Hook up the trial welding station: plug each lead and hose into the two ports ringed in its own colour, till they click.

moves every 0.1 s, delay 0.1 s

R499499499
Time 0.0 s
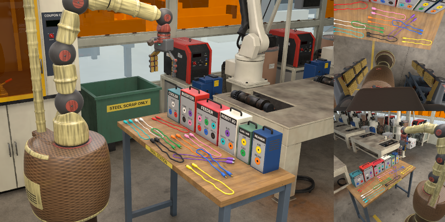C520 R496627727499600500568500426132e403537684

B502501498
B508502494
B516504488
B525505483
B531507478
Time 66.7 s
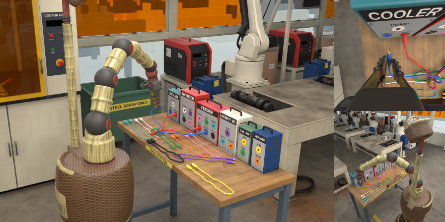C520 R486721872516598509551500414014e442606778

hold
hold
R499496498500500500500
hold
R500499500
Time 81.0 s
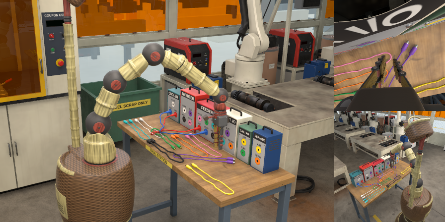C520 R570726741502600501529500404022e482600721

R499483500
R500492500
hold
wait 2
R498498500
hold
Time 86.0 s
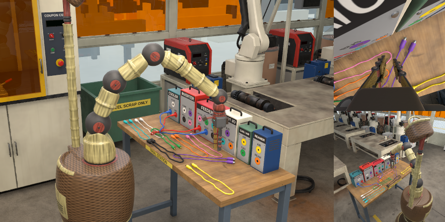C520 R569728740502600500514500401022e482600721

R493491502500519500500
R492491502500519500500
R492492502500519500500
R492493502500519501500
R493493502501519500500
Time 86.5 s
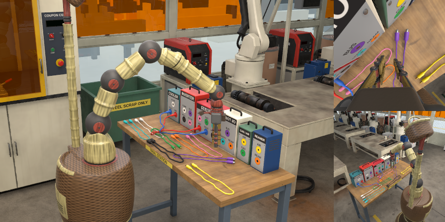C520 R566724741502600499480500402027e478597722

R493493501501519500504
R493493501500519500500
R492493502500519500500
R494494502500517500500
R494494501500514500500
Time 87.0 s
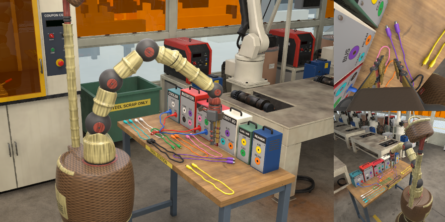C520 R563721742502600499448500415029e475595722

R496495500500510500500
R497497500500506500500
R498498500500503500500
hold
hold
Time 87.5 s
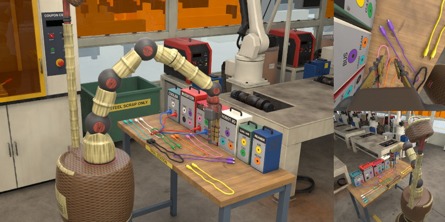C520 R562720742502600498435500424031e474594722

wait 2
R500506500500500500486
R500514501
R500520501
R501518501
R500517501501500500500
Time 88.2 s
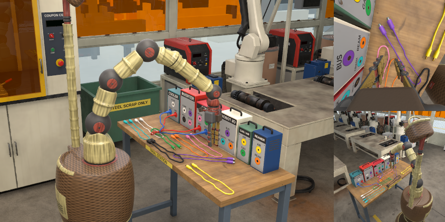C520 R562725743501600498435500424031e476596722

R499518500
R499519500
R500519500
R499518500
R499517500
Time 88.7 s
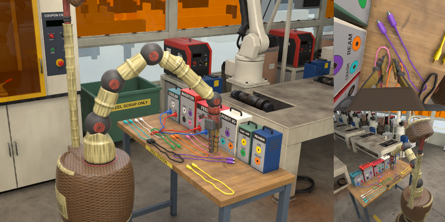C520 R562735743501600499435500424017e481600723

R499510499
R499503499
hold
R498499500500500500483
hold
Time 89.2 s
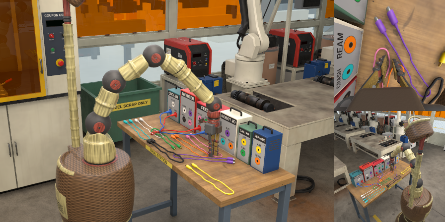C520 R562740743501600499435500424017e483603724

hold
hold
hold
hold
hold
hold
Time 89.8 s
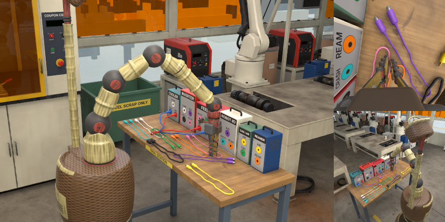C520 R562740743501600499435500424005e483603724

hold
hold
hold
hold
hold
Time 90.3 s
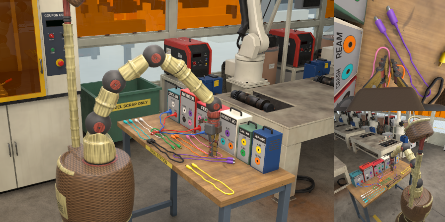C520 R562740743501600499435500424004e483603724

hold
R500487492
R502477483
R504477473
R504487465
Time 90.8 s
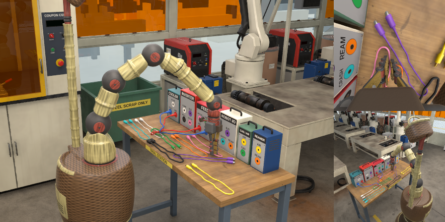C520 R563736740501600499435500424004e481601722

R506496461
R507498460
R506499459
R506498459
R505498460
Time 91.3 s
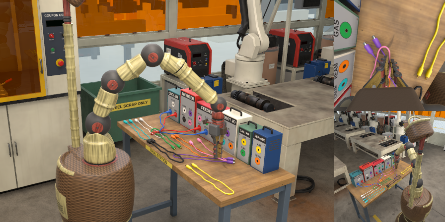C520 R566734721501600500435500424004e482600713

R505498461
R505501463
R504505467
R502512479
R500516492499500499518
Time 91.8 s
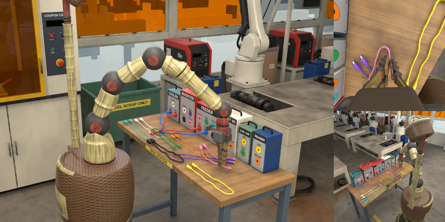C520 R569735701501600500435500424004e484602704

R499512500
hold
hold
hold
hold
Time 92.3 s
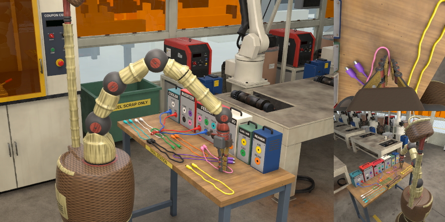C520 R570740699501600499435500424008e486604704

hold
hold
hold
hold
R498479500500500500504
R498460500500500500507
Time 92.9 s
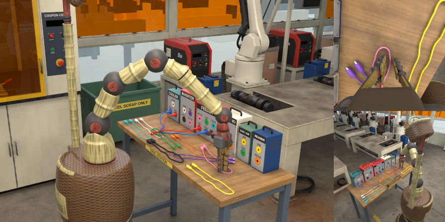C520 R570740699501600499435500424022e486604704

R499449500
R498455501500500500509
R499464501
R500472500
R499481500
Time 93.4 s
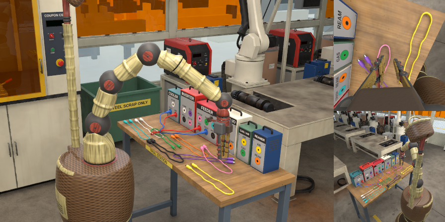C520 R569720699502600499435501424030e478596704

R498488500
R498493501
hold
hold
hold
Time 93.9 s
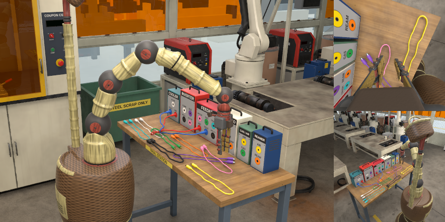C520 R570715699501600499435500424032e476594704

R493498509499492500500
R487498519499484499500
R484498526499479499500
R484498526500479499500
R485499524500479499500
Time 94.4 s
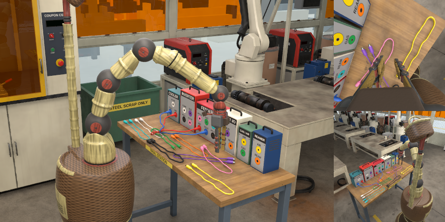C520 R565714707503600498453500412032e473592707

R484499524500480499500
R485498524500480498500
R484498525501479499500
R484498525501479499500
R485498525501480499500
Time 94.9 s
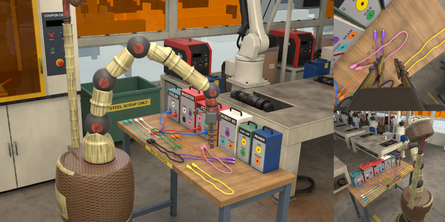C520 R558715719505600500488501401031e466589711

R485498524500480499500
R485498524500479499500
R485498525501479499500
R484498525501480499500
R485498524501480499500
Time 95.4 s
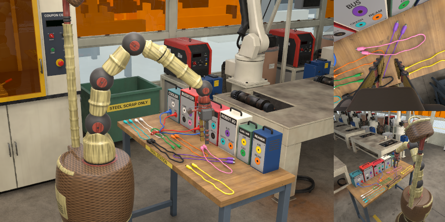C520 R550714733507600503528501404032e459586715

R485498524501479499500
R485499525502479499500
R485498524502480499500
R484499524501480500500
R485499524501480500500
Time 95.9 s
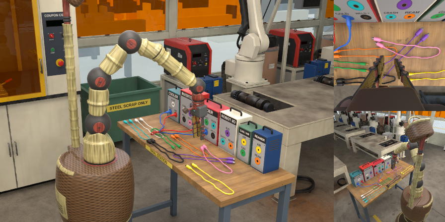C520 R543714745507599507558502418031e455585717

R485499525501479500500
R485498524502479499500
R484498524502479499500
R484498523502480500500
R485498524502480500500
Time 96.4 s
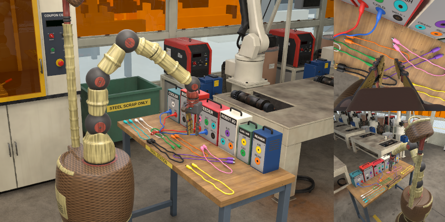C520 R535714759504599511585502448031e452584721

R486498524502480500500
R485499523501479500500
R484499524501479500500
R485499524502479500500
R485498523502480501500
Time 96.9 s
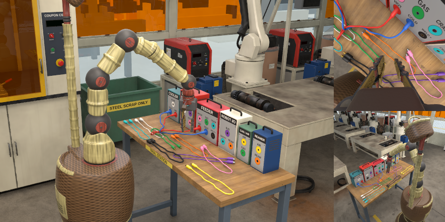C520 R529714770500599514598503479031e451585723

R485498523502480501500
R485498523502480501500
R485499524502479500500
R485499523501479500500
R485498523501479501500
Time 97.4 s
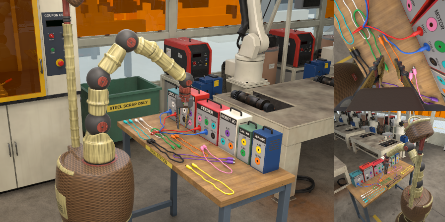C520 R521714783494599515599504515031e451585728

R485498523502480501500
R487498521502482501500
R488498517501485501500
R492498512501489501500
R495498507501493501500
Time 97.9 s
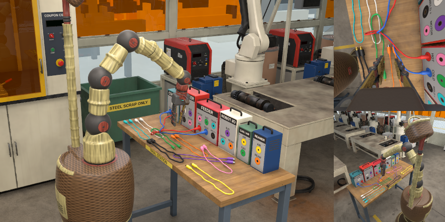C520 R515714794488598513589505546031e452587733

R498499502501496500500
R499498499
Re506498504
hold
R500499499
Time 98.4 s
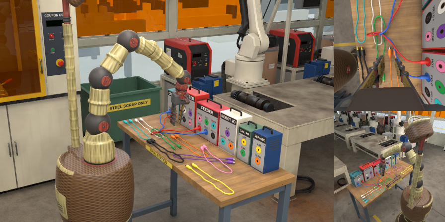C520 R514714795487598513586504550031e452587734

hold
hold
hold
R500498497
hold
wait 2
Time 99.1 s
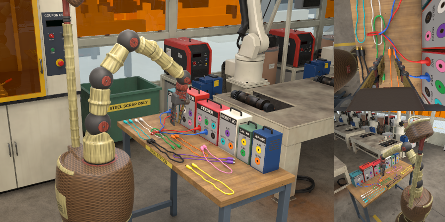C520 R514714795487598514586504550031e452587734

R500511496497500499479
R501524495495499497500
R501532495494499496500
R501530495494499496500
R501529493493499496500
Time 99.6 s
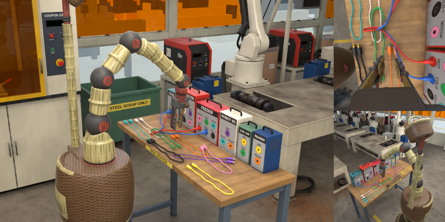C520 R514723794490599508586505551032e455589737

R501527494494499496500
R500518496496499497500
hold
hold
hold
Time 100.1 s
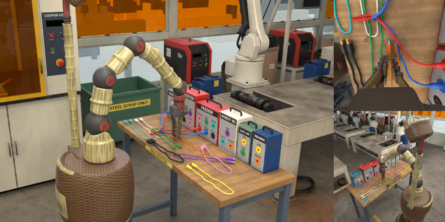C520 R515734792495600499586505552011e458593743

R500503499
R500509499
R500513499
R500511499
R496506496
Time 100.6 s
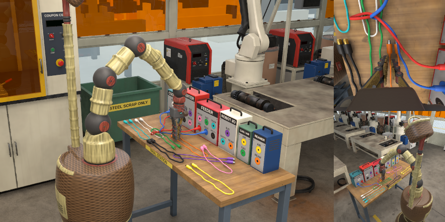C520 R515737792495600499586505551010e460595744

R493501494
R491498494
R491497494500500500509
R495493496
R498489498501500501516
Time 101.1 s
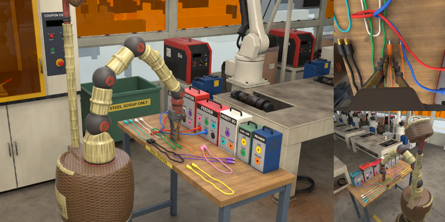C520 R512739790495600499586505551010e459594743

R498487502504500502500
R496488505506500504500
R494491508509500506500
R494494510511501507500
R496497507508501505500
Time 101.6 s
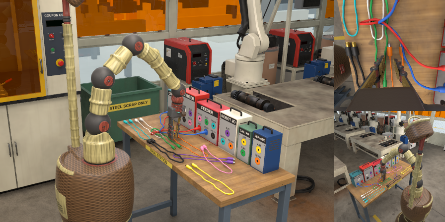C520 R510734792490599507585505552026e457592740

hold
R499498499
hold
hold
hold
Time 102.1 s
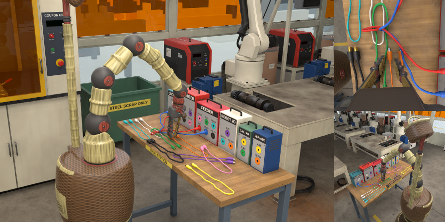C520 R509734794486598514586505551026e458592739

R499504501500498499500
R498510503500497499500
R497514503
R499512502
R499506500
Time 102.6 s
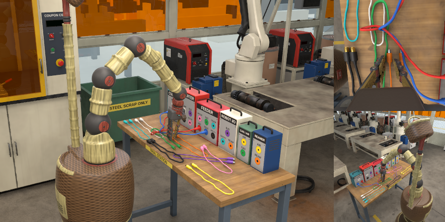C520 R509738796486598513584505554027e460594741

R499505499501499500473
hold
hold
R499505499
hold
